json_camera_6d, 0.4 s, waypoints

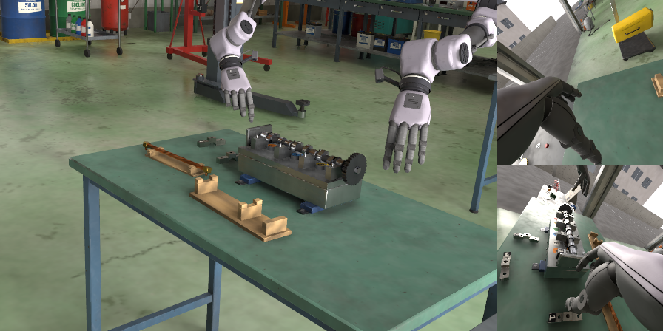R -9 -145 1807, 11 94 33, 21 30 -93, 34, tips 15 12 124, 23 80 126, 5 43 74, -11 40 66, -27 38 59. L 305 -18 1320, -6 94 33, 32 -29 90, 96, tips 15 12 123, 26 -105 124, 5 -106 125, -16 -106 122, -40 -102 103. Base. Camera 609, 6 -94 -33
{"right": {"position": [-0.009, -0.145, 1.807], "rotation": [0.972, -0.173, 0.159, 0.206, 0.300, -0.931], "gripper": 0.034, "thumb": [0.015, 0.012, 0.124], "index": [0.023, 0.080, 0.126], "middle": [0.005, 0.043, 0.074], "ring": [-0.011, 0.040, 0.066], "little": [-0.027, 0.038, 0.059]}, "left": {"position": [0.305, -0.018, 1.320], "rotation": [-0.946, -0.162, 0.280, 0.317, -0.294, 0.901], "gripper": 0.096, "thumb": [0.015, 0.012, 0.123], "index": [0.026, -0.105, 0.124], "middle": [0.005, -0.106, 0.125], "ring": [-0.016, -0.106, 0.122], "little": [-0.040, -0.102, 0.103]}, "base": [0.000, 0.000, 0.000]}

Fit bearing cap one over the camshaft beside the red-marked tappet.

{"right": {"position": [-0.053, -0.072, 1.847], "rotation": [0.928, -0.191, 0.320, 0.370, 0.357, -0.858], "gripper": 0.034, "thumb": [0.015, 0.013, 0.124], "index": [0.024, 0.080, 0.126], "middle": [0.005, 0.044, 0.075], "ring": [-0.011, 0.040, 0.067], "little": [-0.027, 0.038, 0.059]}, "left": {"position": [0.306, -0.018, 1.319], "rotation": [-0.946, -0.162, 0.280, 0.317, -0.295, 0.901], "gripper": 0.096, "thumb": [0.015, 0.012, 0.123], "index": [0.026, -0.105, 0.124], "middle": [0.005, -0.106, 0.125], "ring": [-0.016, -0.106, 0.122], "little": [-0.040, -0.102, 0.103]}, "base": [0.000, 0.000, 0.000]}
